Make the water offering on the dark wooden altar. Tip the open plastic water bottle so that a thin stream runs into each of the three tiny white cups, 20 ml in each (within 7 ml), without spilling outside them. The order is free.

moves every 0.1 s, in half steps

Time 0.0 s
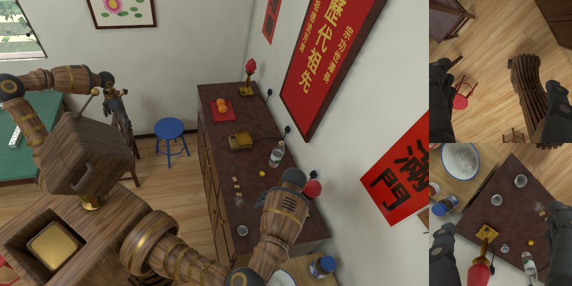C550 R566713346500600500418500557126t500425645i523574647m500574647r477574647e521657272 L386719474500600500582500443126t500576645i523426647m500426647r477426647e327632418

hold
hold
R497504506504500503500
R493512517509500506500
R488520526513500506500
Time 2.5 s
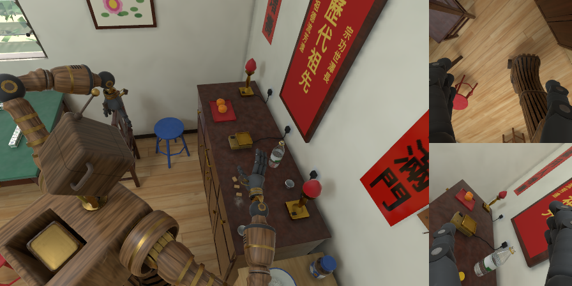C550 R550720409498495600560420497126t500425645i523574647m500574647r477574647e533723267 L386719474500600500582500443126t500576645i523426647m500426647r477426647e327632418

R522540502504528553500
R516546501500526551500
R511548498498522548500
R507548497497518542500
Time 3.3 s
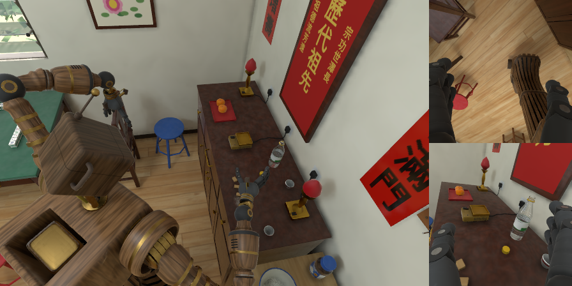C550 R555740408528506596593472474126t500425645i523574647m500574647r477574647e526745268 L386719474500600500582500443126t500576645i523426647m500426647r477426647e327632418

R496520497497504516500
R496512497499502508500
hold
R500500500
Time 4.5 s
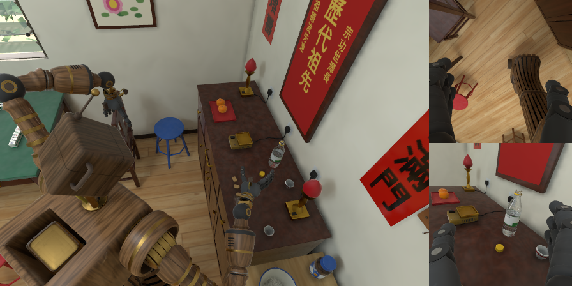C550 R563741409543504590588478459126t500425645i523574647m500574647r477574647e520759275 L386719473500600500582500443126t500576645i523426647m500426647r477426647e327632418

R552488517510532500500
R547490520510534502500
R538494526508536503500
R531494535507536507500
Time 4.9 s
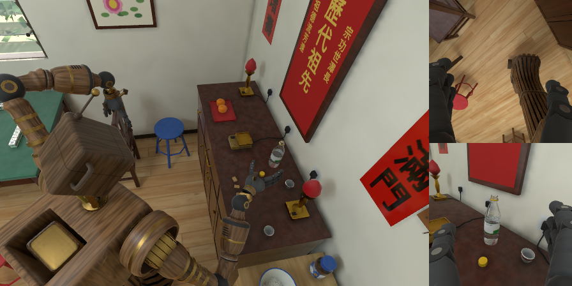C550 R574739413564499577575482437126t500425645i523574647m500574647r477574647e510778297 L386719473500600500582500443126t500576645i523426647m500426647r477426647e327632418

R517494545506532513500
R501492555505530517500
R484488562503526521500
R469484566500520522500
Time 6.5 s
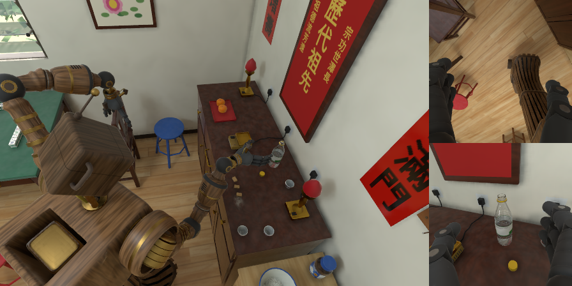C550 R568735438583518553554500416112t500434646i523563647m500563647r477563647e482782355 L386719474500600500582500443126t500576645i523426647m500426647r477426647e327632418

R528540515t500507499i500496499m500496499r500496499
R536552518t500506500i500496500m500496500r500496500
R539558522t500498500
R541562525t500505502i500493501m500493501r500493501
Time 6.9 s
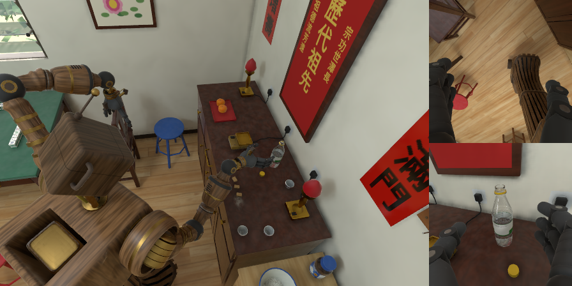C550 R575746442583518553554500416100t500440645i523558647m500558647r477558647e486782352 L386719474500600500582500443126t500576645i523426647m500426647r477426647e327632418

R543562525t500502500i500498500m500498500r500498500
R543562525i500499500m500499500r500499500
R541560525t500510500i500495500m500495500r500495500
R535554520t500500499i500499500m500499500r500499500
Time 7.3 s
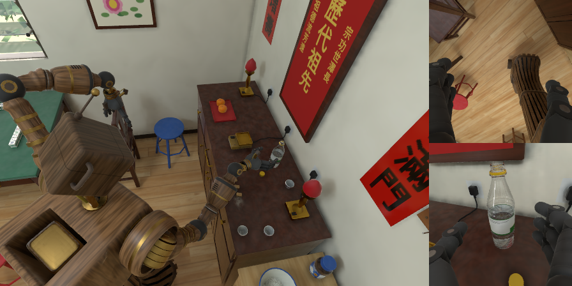C550 R585760448583518553554500416093t500444646i523554647m500554647r477554647e490780352 L386719474500600500582500443126t500576645i523426647m500426647r477426647e327632418

R528544515t500499499i500501500m500501500r500501500
R520530511i500503500m500503500r500503500
R513518508
hold
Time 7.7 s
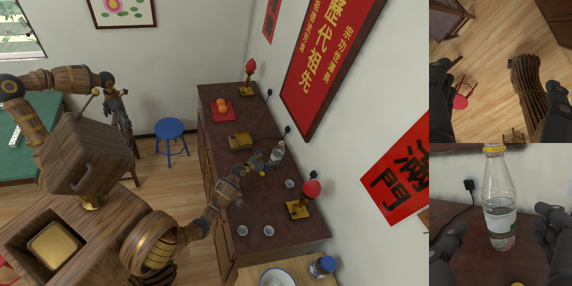C550 R590768451583517553554500416094t500443645i523555647m500555647r477555647e493778353 L386719474500600500582500443126t500576645i523426647m500426647r477426647e327632418

R500500500
hold
hold
R504500503t500507500i500496500m500496500r500496500
R511502506
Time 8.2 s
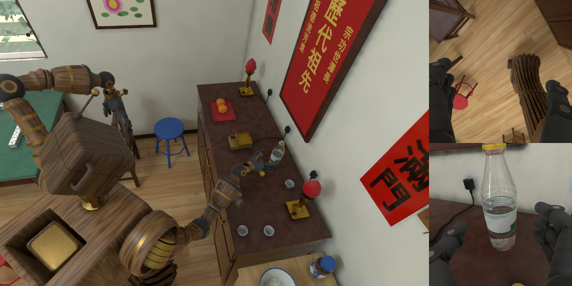C550 R590768451583518553554500416093t500444645i523554647m500554647r477554647e493778353 L386719474500600500582500443126t500576645i523426647m500426647r477426647e327632418

R518504511i500496500m500496500r500496500
R526506516i500496500m500496500r500496500
R533506522t500501500i500496500m500496500r500496500
R537506522t500505500i500496500m500496500r500496500
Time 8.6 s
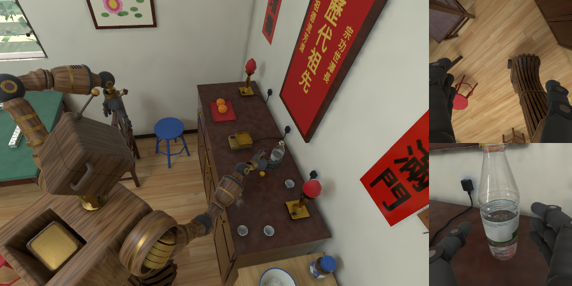C550 R596769455583517553554500416083t500449645i523549647m500549647r477549647e497774356 L386719474500600500582500443126t500576645i523426647m500426647r477426647e327632418

R533506520t500502500i500496500m500496500r500496500
R526504516t500503500i500496500m500496500r500496500
R518502511t500502500i500495500m500495500r500495500
R511500506t500503500
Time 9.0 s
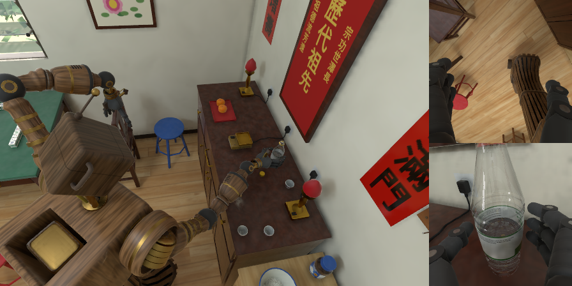C550 R602771459583517553554500416075t500452645i523545647m500545647r477545647e501768360 L386719474500600500582500443126t500576645i523426647m500426647r477426647e327632418

R504500503t500503500
R500500500t500499500i500500499m500500499r500500499
Rt500503500i500498500m500498500r500498500
Ri500497500m500497500r500497500
Rt500505500i500495500m500495500r500495500
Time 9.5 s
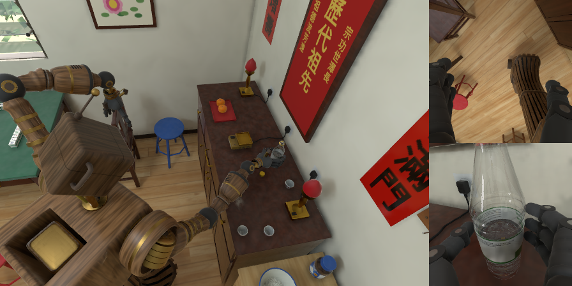C550 R603771459583518553554500416069t500454645i523541647m500541647r477541647e502767361 L386719474500600500582500443126t500576645i523426647m500426647r477426647e327632418

Rt500505500i500495500m500495500r500495500
Rt500505500i500495500m500495500r500495500
Rt500505500i500495500m500495500r500495500
Rt500505500i500495500m500495500r500495500
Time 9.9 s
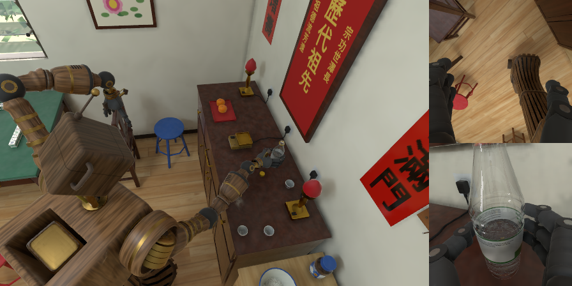C550 R603771459583518553554500416060t500459645i523536647m500536647r477536647e502767361 L386719474500600500582500443126t500576645i523426647m500426647r477426647e327632418

Rt500501500i500499500m500499500r500499500
Rt500508499i500497499m500497499r500497499
Rt500516497i500493499m500493499r500493499
Rt500521495i500490498m500489498r500490498
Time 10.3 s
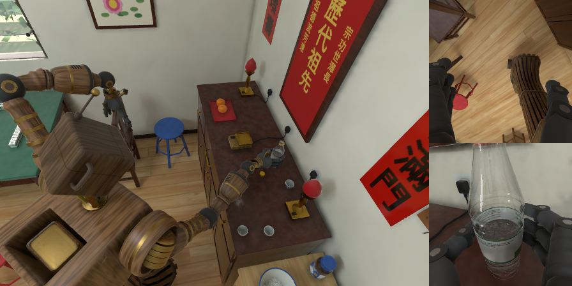C550 R603771459583518553554500416058t500461645i523535646m500536646r477536646e502767361 L386719474500600500582500443126t500576645i523426647m500426647r477426647e327632418

Rt500520496r500489498
Rt500520496i500488498m500488498r500488498
hold
hold
hold
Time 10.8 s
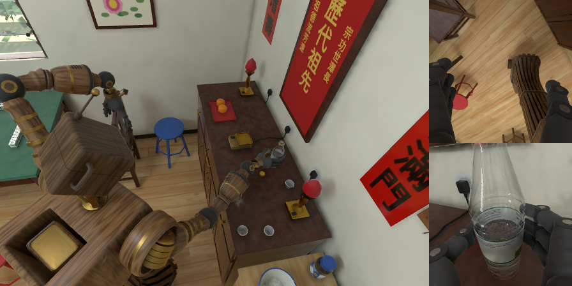C550 R603771459583518553554500416057t500462644i523535646m500535646r477535646e502767361 L386719474500600500582500443126t500576645i523426647m500426647r477426647e327632418

R500494500500500502500 L506496501499500496500
R502490500499500504500 L514492504497502491500
R500478500 L525484510494504485500
R498468498498502500500 L534476514492504476500
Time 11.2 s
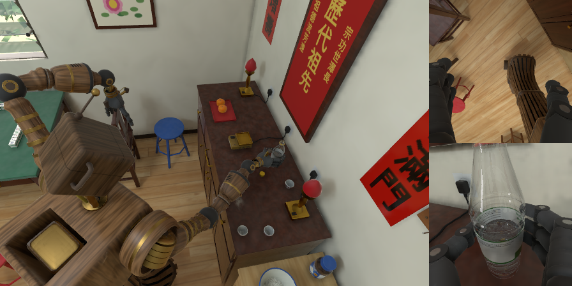C550 R603769459583519553554501416056t500461644i523535646m500535646r477535646e502767361 L389717475506600497581493441126t500576645i523426647m500426647r477426647e328632418

R492464487496502497500 L543468519491504470500
R484458475495504495500 L548462526491506466500
R478458460491508494500 L550456530496506463500
R474460449487510494500 L548450530498506463500
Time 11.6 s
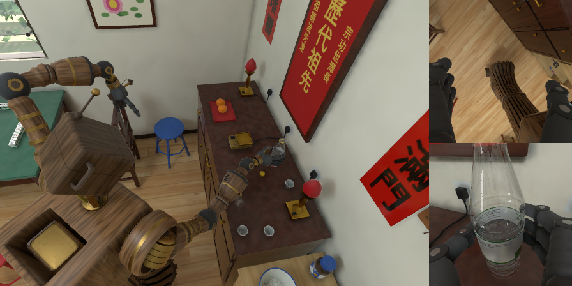C550 R600761454585520549551495414056t500461644i523535646m500535646r477535646e500770359 L401709480531595491574471439126t500576645i523426647m500426647r477426647e329633422

R466466434483512493500 L546446532500506464500
R460474423479514493500 L543444537502506462500
R455480414475514490500 L540440539504504460500
R454484409475516490500 L536438540506502462500
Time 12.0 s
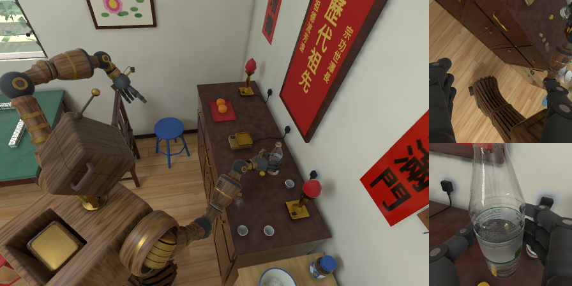C550 R592755437590521538542478412056t500461644i523535646m500535646r477535646e494778352 L411696489555583490560452436126t500576645i523426647m500426647r477426647e330635425

R452488409475518492500 L531434544508502463500
R452492407473518492500 L529432543510502463500
R452494407473518494500 L523432544514502464500
R454498407473518494500 L519428546516500464500
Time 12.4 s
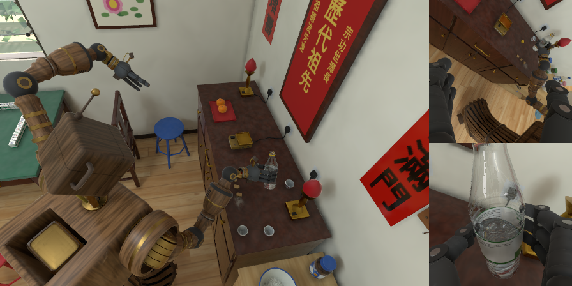C550 R582754417595522522529459414056t500461644i523534646m500535646r477535646e485786344 L418681499576565495544443430126t500576645i523426647m500426647r477426647e331636428

R452500407473516494500 L515426545516498466500
R452502409472518496500 L511426546516498466500
R454506409472518498500 L507424546518498466500
R454510409472518498500 L503424545520496467500
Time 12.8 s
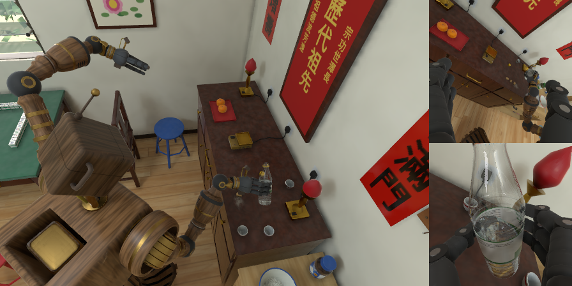C550 R571755396597522506518441421056t500461644i523534646m500535646r477535646e474792335 L422664510590544502530443423126t500576645i523426647m500426647r477426647e333638430

R452512407472518498500 L498430540517496470500
R452514407474518500500 L495440532514496476500
R452514407474518500500 L493456519511496482500
R452518407472518499500 L492472511508496489500
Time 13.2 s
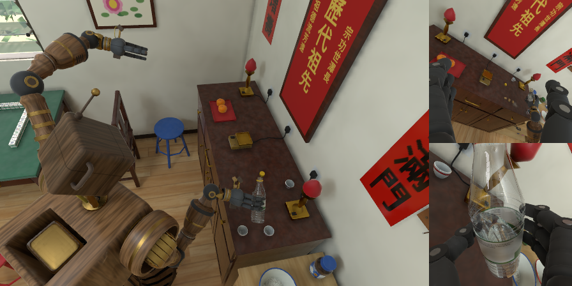C550 R561758376597521490509426433056t500461644i523534646m500535646r477535646e462795325 L421650517596527509522447418126t500576645i523426647m500426647r477426647e333639432

R454522411471516501500 L497488506
R457526412473516502500 L503498505500500498500
R457528412473518502500
R457528414473518504500
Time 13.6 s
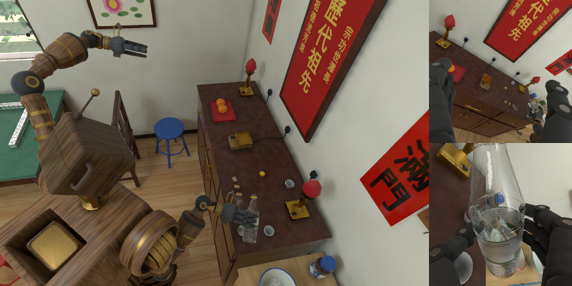C550 R551764356595519474503414448056t500461645i523534646m500535646r477535646e450796312 L421649518596524510522448417126t500576645i523426647m500426647r477426647e334639433

R457528418475516504500
R458530422477514504500
R461530429479514505500
R466528434479512505500
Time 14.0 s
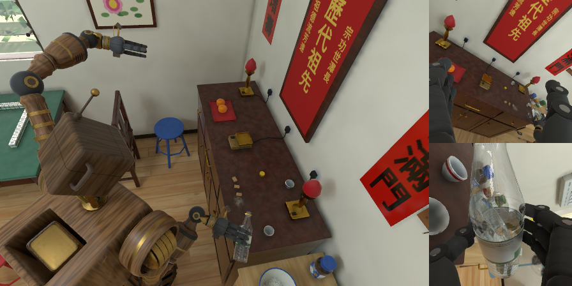C550 R542770338591516461501407463056t500461645i523534646m500535646r477535646e440794299 L421649518596524510522448417126t500576645i523426647m500426647r477426647e333639433

R471526443481510505500 L502500500
R473524451485510506500
R480518462489508504500
R484514471491506503500
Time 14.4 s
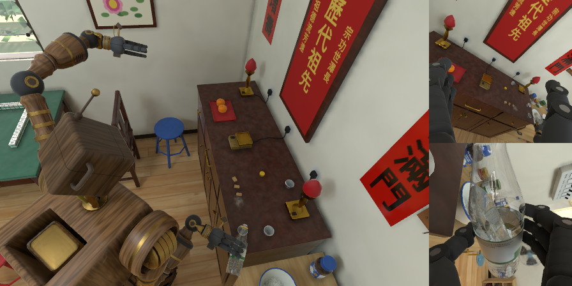C550 R536776327587515454502403474056t500461645i523534646m500535646r477535646e435790288 L421649518596524510522448417126t500576645i523426647m500426647r477426647e333639433

R489508480494504501500
R492504487496504501500
hold
R498500498
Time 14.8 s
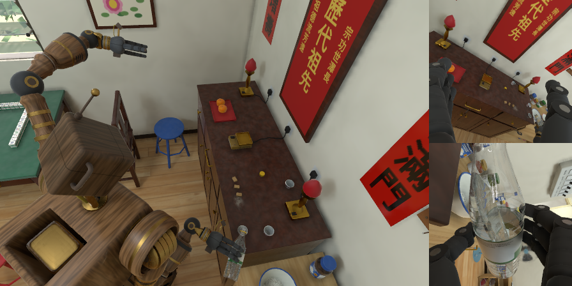C550 R534777324586514451503403477056t500461645i523534646m500535646r477535646e434789285 L421649518596524510522448417126t500576645i523426647m500426647r477426647e333639433

hold
hold
hold
hold
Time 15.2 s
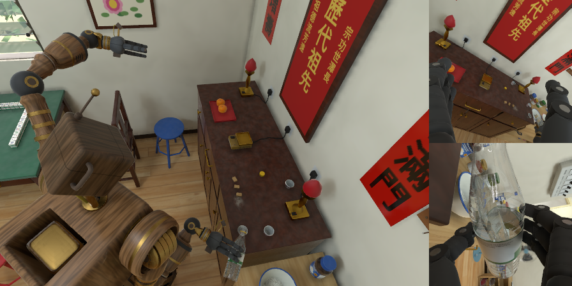C550 R534777324586514451503403477056t500461645i523534646m500535646r477535646e434789285 L421649518596524510522448417126t500576645i523426647m500426647r477426647e333639432

hold
hold
hold
R500500502496500501500
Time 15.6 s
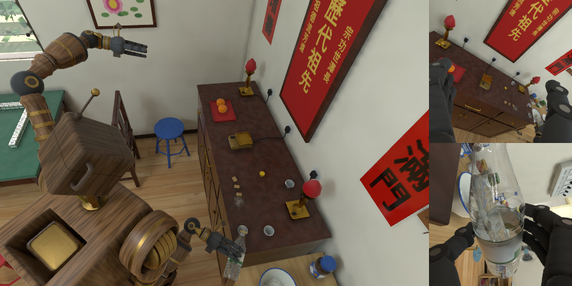C550 R534777324586514451503403477056t500461645i523534646m500535646r477535646e434789285 L421649518596524510522448417126t500576645i523426647m500426647r477426647e333639432

R502502502493498503500
R502504502491498503500
R502504502489500502500
R502502502489500504500
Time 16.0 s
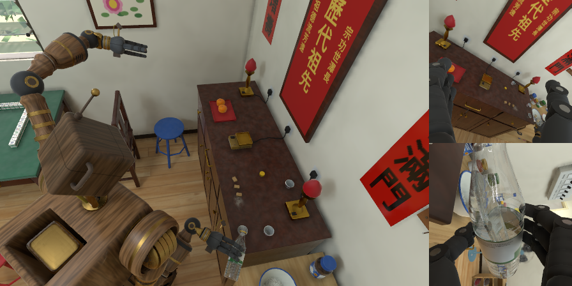C550 R535778324586513450505402483056t500461645i523534646m500535646r477535646e435789286 L421649518596524510522448417126t500576645i523426647m500426647r477426647e333639433

R502500502491498505500
R500498502493500503500
R498498500496500501500
hold
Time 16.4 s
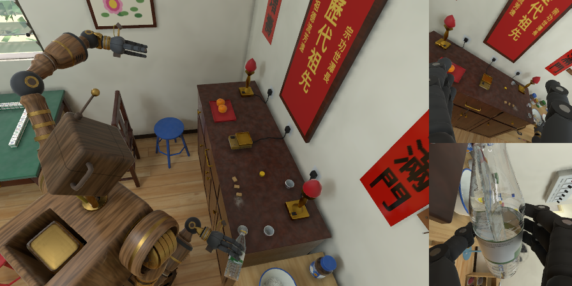C550 R535778325586512450507401488056t500461645i523534646m500535646r477535646e435790286 L421649518596524510522448417126t500576645i523426647m500426647r477426647e333639433

R500498498498500500500
hold
R500498500
hold
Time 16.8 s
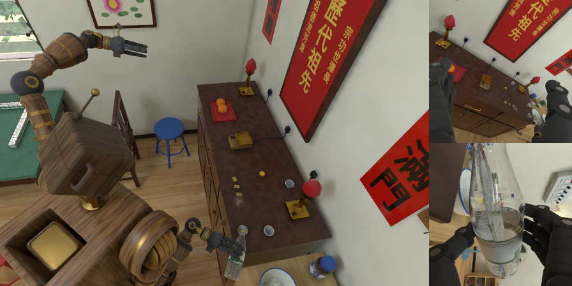C550 R535778324586512450507401489056t500461645i523534646m500535646r477535646e435790286 L421649518596524510522448417126t500576645i523426647m500426647r477426647e333639433

hold
hold
hold
R498498498
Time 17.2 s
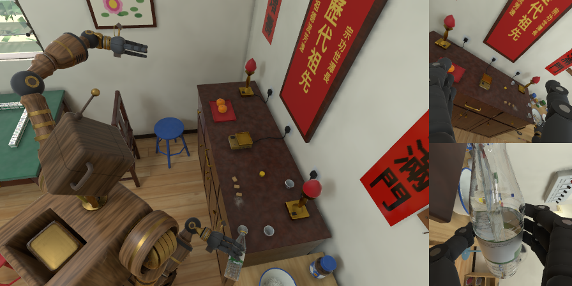C550 R535778324586512450507401489056t500461645i523534646m500535646r477535646e435790286 L421649518596524510522448417126t500576645i523426647m500426647r477426647e333639433

R498498500
R498498502
hold
hold
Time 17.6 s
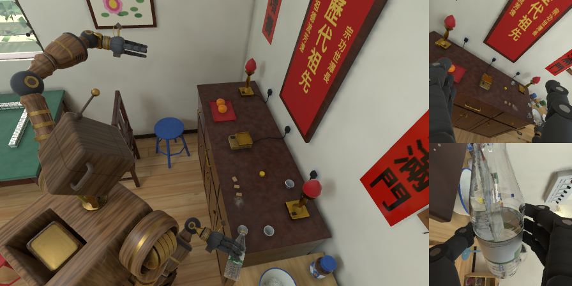C550 R535778324586512450507401489056t500461645i523534646m500535646r477535646e434790286 L421649518596524510522448417126t500576645i523426647m500426647r477426647e333639433

hold
hold
hold
hold
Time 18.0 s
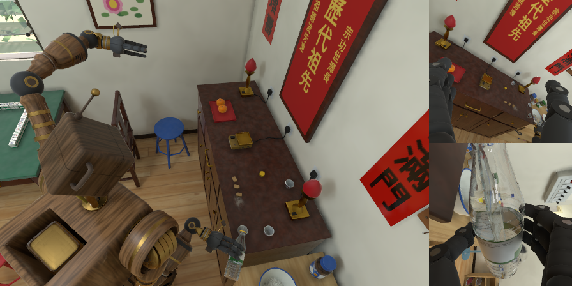C550 R535778325586512450507401489056t500461645i523534646m500535646r477535646e434790286 L421649518596524510522448417126t500576645i523426647m500426647r477426647e333639433

hold
hold
hold
hold
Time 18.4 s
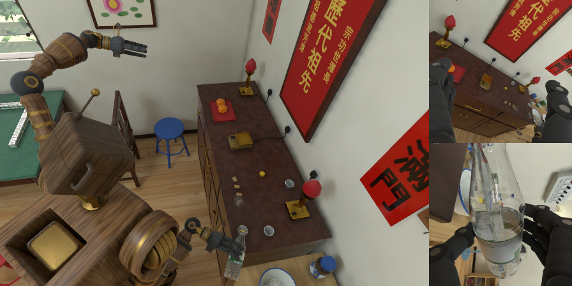C550 R535778325586512450507401489056t500461645i523534646m500535646r477535646e434790286 L421649518596524510522448417126t500576645i523426647m500426647r477426647e333639433

R498498498498500502500
hold
hold
R500498500498500500500
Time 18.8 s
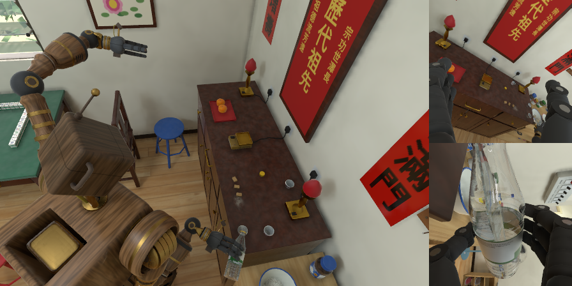C550 R535778324586512450508401490056t500461645i523534646m500535646r477535646e434789286 L421649518596524510522448417126t500576645i523426647m500426647r477426647e333639433

hold
hold
hold
hold
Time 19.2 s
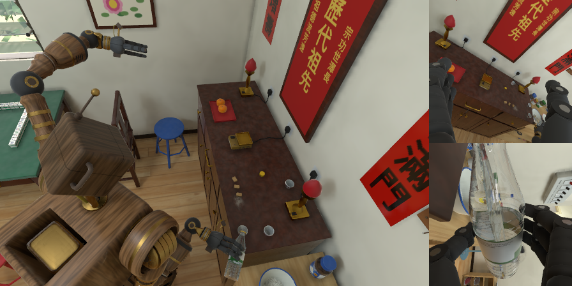C550 R535778324586511450508401491056t500461645i523534646m500535646r477535646e434790286 L421649518596524510522448417126t500576645i523426647m500426647r477426647e333639433

hold
hold
hold
L496498497
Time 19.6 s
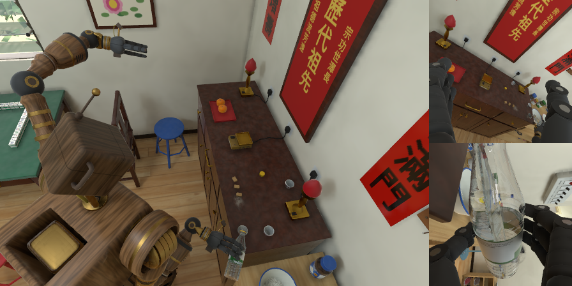C550 R535778325586511450508401491056t500461645i523534646m500535646r477535646e434790286 L421649518596524510522448417126t500576645i523426647m500426647r477426647e333639432

hold
hold
hold
hold
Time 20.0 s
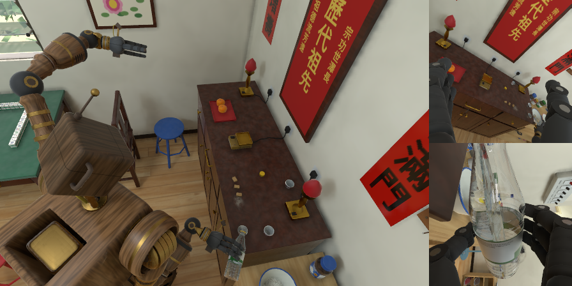C550 R535778324586511450508401491056t500461645i523534646m500535646r477535646e434790286 L421649518596524510522448417126t500576645i523426647m500426647r477426647e333639432

hold
L500498498
L498498498
hold
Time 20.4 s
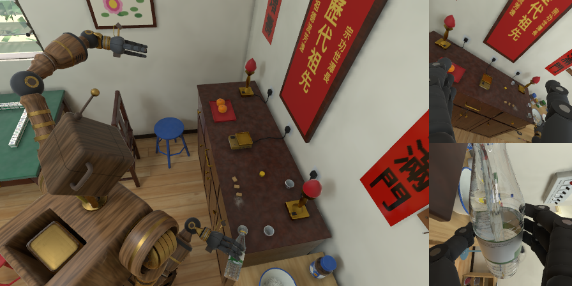C550 R535778324586511450508401491056t500461645i523534646m500535646r477535646e434790286 L421649518596524510522448417126t500576645i523426647m500426647r477426647e333639433

hold
hold
hold
hold
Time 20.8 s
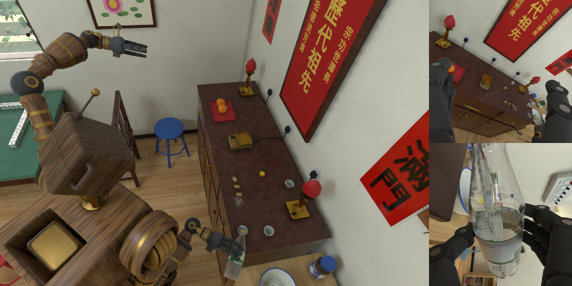C550 R535778324586511450508401491056t500461645i523534646m500535646r477535646e434790286 L421649518596524510522448417126t500576645i523426647m500426647r477426647e333639432

L500500500
hold
hold
R500498500504500499500
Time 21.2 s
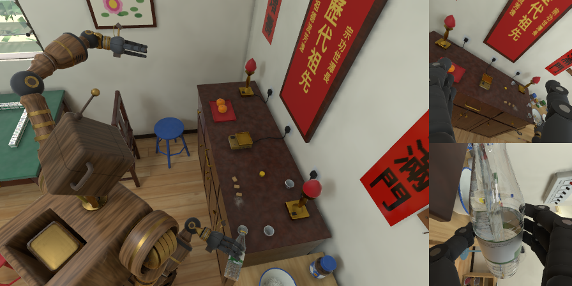C550 R535778324586511450508401491056t500461645i523534646m500535646r477535646e434790286 L421649518596524510522448417126t500576645i523426647m500426647r477426647e333639433

R500498500511500496500
R502500502515500494500
R501500506513500496500
R501498508511500496500
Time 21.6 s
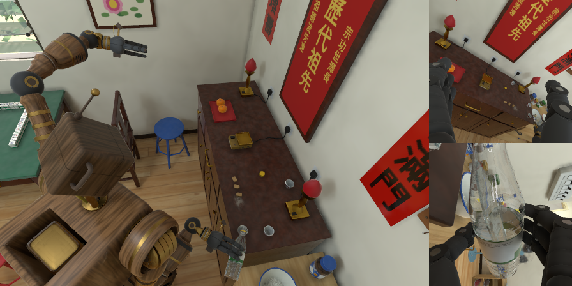C550 R535779325586513451504402481056t500461645i523534646m500535646r477535646e435790287 L421649518596524510522448417126t500576645i523426647m500426647r477426647e333639433

R501498506509500497500
R501500504 L498498500
hold
hold
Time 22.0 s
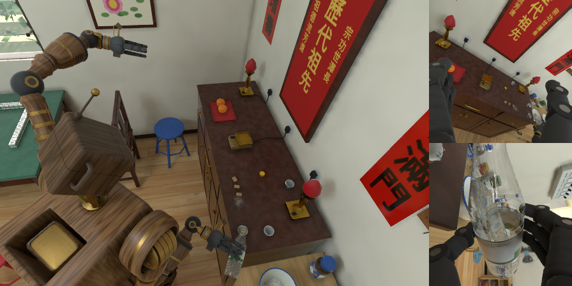C550 R535779326586514452503403477056t500461645i523534646m500535646r477535646e435790288 L421649518596524510522448417126t500576645i523426647m500426647r477426647e333639433

hold
hold
hold
hold
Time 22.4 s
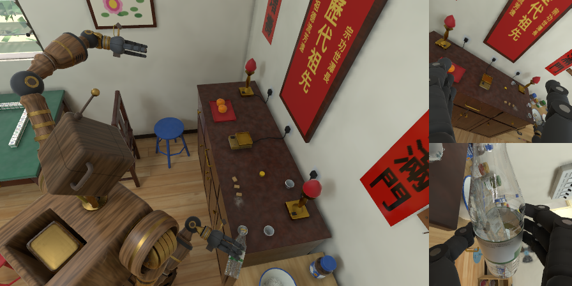C550 R535779326586514452503403478056t500461645i523534646m500535646r477535646e435790288 L421649518596524510522448417126t500576645i523426647m500426647r477426647e333639433

hold
hold
hold
hold
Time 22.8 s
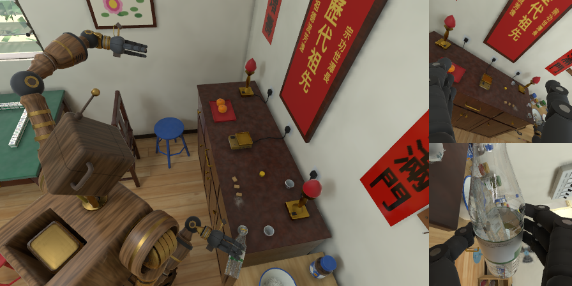C550 R535779326586514452503403478056t500461645i523534646m500535646r477535646e435790288 L421649518596524510522448417126t500576645i523426647m500426647r477426647e333639433

hold
hold
R500498500
R500498502 L498500502
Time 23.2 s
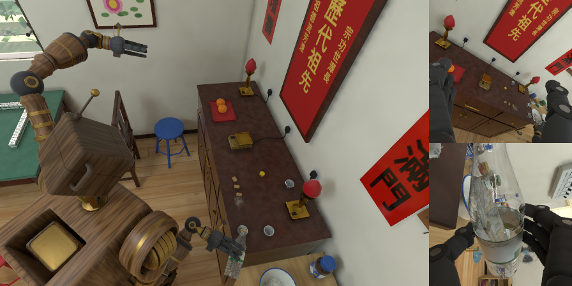C550 R535779326586514452503403477056t500461645i523534646m500535646r477535646e435790287 L421649518596524510522448417126t500576645i523426647m500426647r477426647e333639433

R500498502
hold
hold
hold
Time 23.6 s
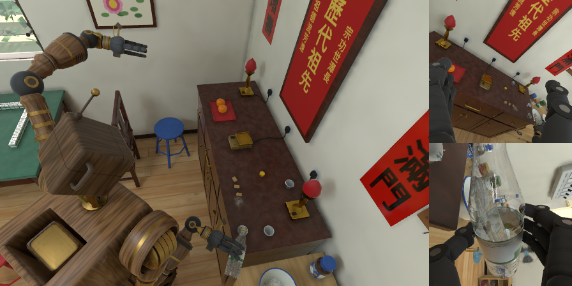C550 R535779326586514452503403478056t500461645i523534646m500535646r477535646e435790288 L421649518596524510522448417126t500576645i523426647m500426647r477426647e333639433

hold
hold
hold
hold
